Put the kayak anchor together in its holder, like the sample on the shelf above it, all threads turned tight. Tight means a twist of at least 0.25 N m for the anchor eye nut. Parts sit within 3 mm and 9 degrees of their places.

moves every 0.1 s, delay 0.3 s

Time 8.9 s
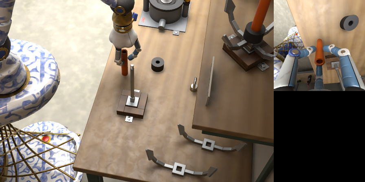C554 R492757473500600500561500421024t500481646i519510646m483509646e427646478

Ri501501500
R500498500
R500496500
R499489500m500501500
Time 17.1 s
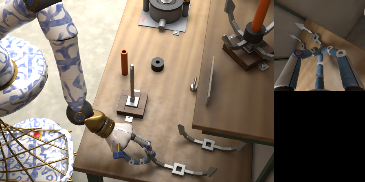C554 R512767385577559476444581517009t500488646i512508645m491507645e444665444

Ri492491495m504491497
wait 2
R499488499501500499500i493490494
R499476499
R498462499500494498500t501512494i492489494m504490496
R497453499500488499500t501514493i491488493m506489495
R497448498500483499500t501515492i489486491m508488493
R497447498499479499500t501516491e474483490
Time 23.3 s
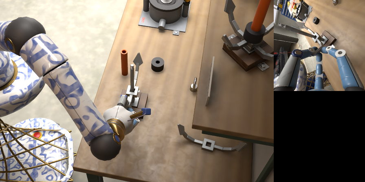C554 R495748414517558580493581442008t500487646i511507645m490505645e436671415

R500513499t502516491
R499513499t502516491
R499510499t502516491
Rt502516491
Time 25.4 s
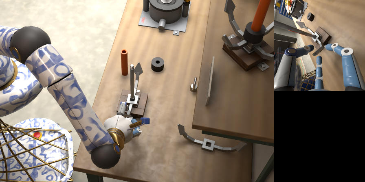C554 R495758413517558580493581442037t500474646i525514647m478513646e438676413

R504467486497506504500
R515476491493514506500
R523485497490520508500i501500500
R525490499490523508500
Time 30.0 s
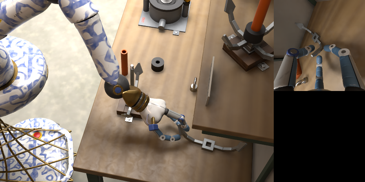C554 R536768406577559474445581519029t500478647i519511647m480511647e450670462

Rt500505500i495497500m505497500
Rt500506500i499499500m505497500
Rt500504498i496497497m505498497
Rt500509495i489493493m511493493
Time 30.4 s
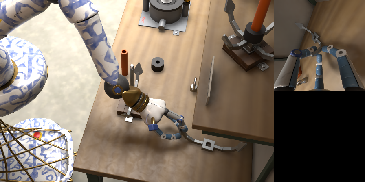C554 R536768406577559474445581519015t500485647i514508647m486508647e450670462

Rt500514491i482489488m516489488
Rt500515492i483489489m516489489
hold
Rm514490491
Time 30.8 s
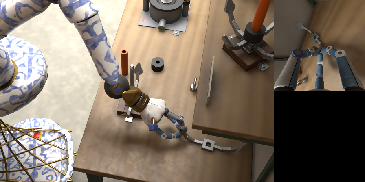C554 R536768406577559474444581519007t500487646i509507645m492506644e450670462

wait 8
R500487499
R497476498499501498500
R483469493
R468467489
R459466483i486488490
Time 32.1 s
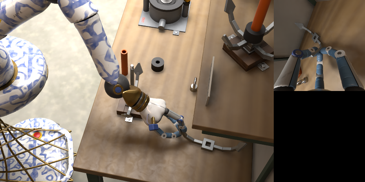C554 R536766406576559474444581519007t500487646i509507645m492507645e449669461

R456467481
R455469480
R454471479500499499500
R453472477500497499500
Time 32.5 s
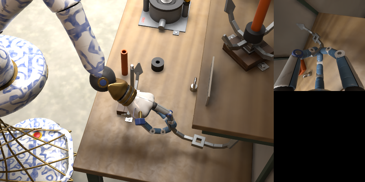C554 R525753402577558473445582519007t500487646i509507645m492507645e438657459

R453472476500495499500
R454473475500494500500
R453474475500494500500
R453475474500494500500
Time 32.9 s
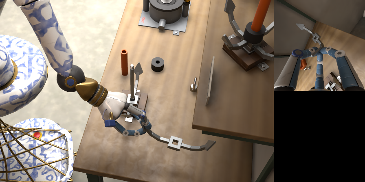C554 R505740393578558474445582518007t500487646i509507645m492507645e421645452

R452476474501494499500
R452477474
R452477475500499500500m513489491
R453475475
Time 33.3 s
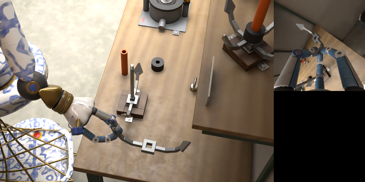C554 R486729382579558481444582513007t500487646i509507645m492507645e405639447

R452475475
R452475477
R452474479
R455474481
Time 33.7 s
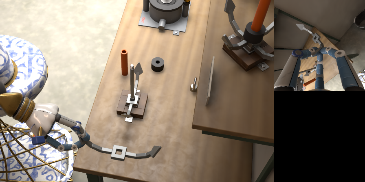C554 R463718370580558484443582512007t500487646i509507645m492507645e393637446

R459476483
R467481486
R476487490
R488493495
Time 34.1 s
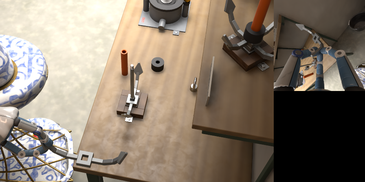C554 R444707361580558483444582512007t500487646i509507645m492507645e389636445

Ri486487490m512488491
hold
R500499500
hold
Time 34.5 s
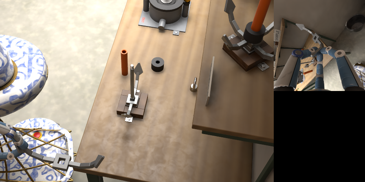C554 R435703358580558484444582512007t500487646i509507645m492507645e389637444

B503504500
B508512500
B514521500
B519529500
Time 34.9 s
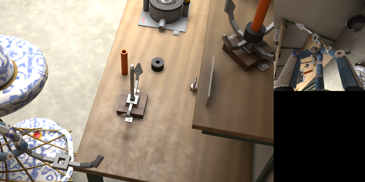C554 R436703358580558484444582512007t500487646i509507645m492506645e389637444

B524536500
B528542500
B532548500
B535552501
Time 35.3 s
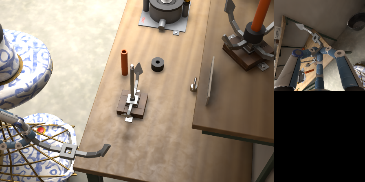C554 R441703369580558484444582512007t500487646i509506645m492506645e396637457

B537555501
B538557500
B538557500
B537555500
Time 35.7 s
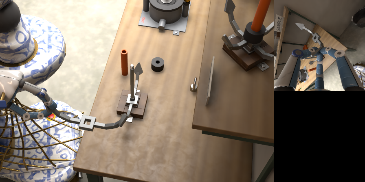C554 R452703392580558484444582512007t500487646i509506645m492506645e407637481

Ri487487490 B535552500
B532549500
B529544500
B525537500
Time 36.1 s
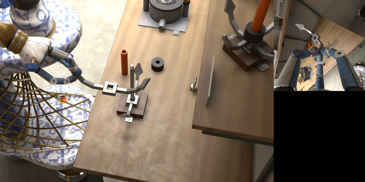C554 R465703418580558484444582512007t500487646i509506645m492506645e420637506

B519529501
B514521501
B509513500
hold
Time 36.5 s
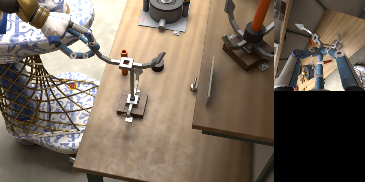C554 R475703437580558484443582512007t500487646i509506645m492506645e429637524

hold
hold
hold
hold
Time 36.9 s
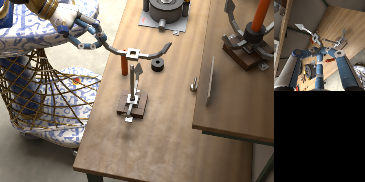C554 R477703442580558484443582512007t500487646i509506645m492506645e430637528

hold
hold
hold
Rt500514492i487486490m511488491
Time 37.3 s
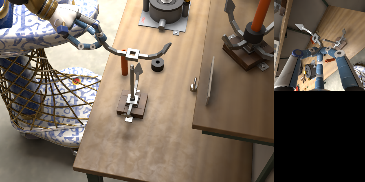C554 R477703442580558484443582512007t500487646i509506645m492506645e430637528

hold
hold
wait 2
R500499501
hold
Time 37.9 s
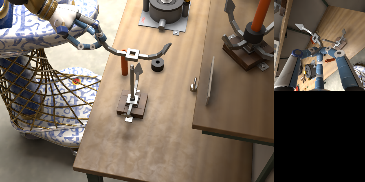C554 R477703442580558484443582512007t500487646i509506645m492506644e430637527

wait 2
R500509500500501498500
R500518500499502498500
R499521500499502498500
R499518501
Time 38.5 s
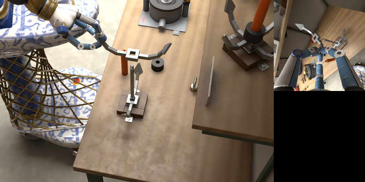C554 R477703442580558484444582512007t500487646i509506645m492506644e431637527

R499517500
R500517500
R500520500500501499500
R500525501
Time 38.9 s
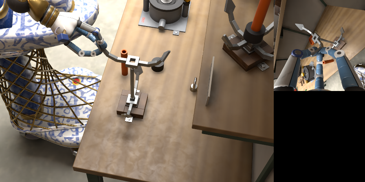C554 R477711442581556482445583513007t500487646i509506645m492506644e433637525

R500535501
R500543500t500515492i488487491m510488492
R500546499499500499500
R500543500
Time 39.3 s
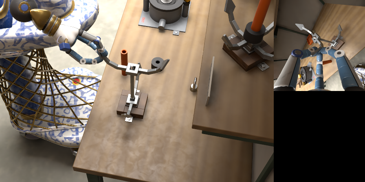C554 R477721442580556481445583514007t500487646i509506645m492506644e438639520

R500534501
R500524501
R500512500
hold
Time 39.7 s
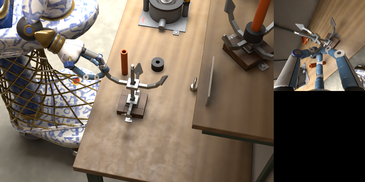C554 R477742442580556481445583513007t500487646i509506645m492506644e449649504

hold
hold
R499508500
R498516500501500498500
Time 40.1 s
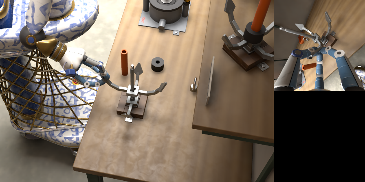C554 R477747442580557481445582513007t500487646i509506645m492506644e451650502

R498518500
R499516501
R499515501
R499514500
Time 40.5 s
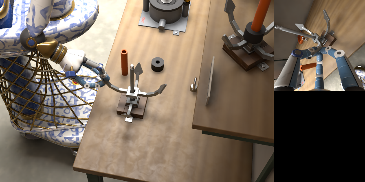C554 R476751442581556482445583514007t500487646i509506645m492506644e452654497

R500508500
hold
hold
R500500500500500500500t500508496i494494496m505494497
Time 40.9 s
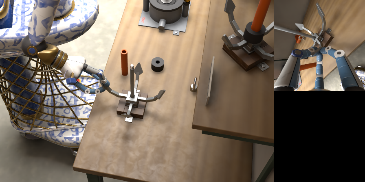C554 R476757442581556482446583514006t500487646i509505645m492505644e454657494

R500499500t500501500i499500500m501500500
Rt500499500i501500500m499500500
Rt500499500i502501500m498501500
Rt500498499i502501500m498501500
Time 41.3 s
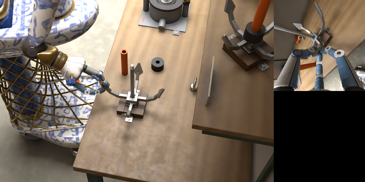C554 R476758442581556482446583514007t500486646i509505645m492505645e454658493

Rt500498499i503501500m497501500
Rt500492499i510505501m490505501
Rt500489499i511506501m489506501
Rt500489500m490505502
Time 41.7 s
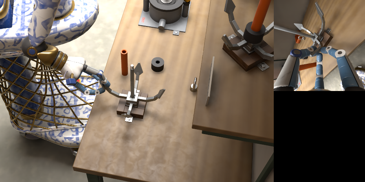C554 R476758442581556482446583514012t500483647i511506645m490507645e454657493

Rt500496500i505503501
R500499500t500501501
R496492501
R491482503t500498500i504503500m496503500
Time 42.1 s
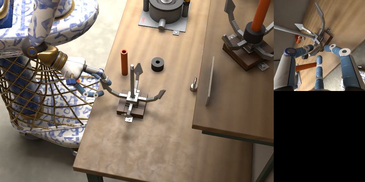C554 R476758442581556482446583514035t500471646i521512646m479512646e454658493

R485470504500499501500t500491500i509505500m491505500e489482519
R483462505499498503500t500490500i509506500m491506500
R493459511497494510500i507504500m493504500
R506461517495489518500
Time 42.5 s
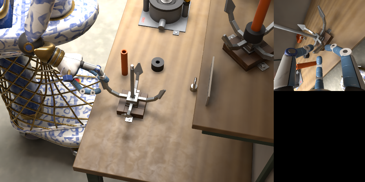C554 R472750443581556482445583514042t500471646i525514646m475514647e451653498

R521471520494486523500
R532481520494484524500
R538489518494483523500
R540494517495482523500
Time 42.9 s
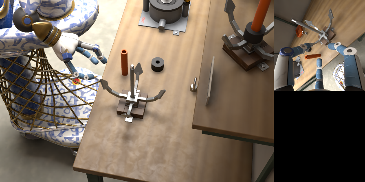C554 R474735450568572488427569499057t500463646i532518646m469518647e442640520

R540499517497481523500
R540503517499480522500
R539508518501479521500
R539512519502479521500
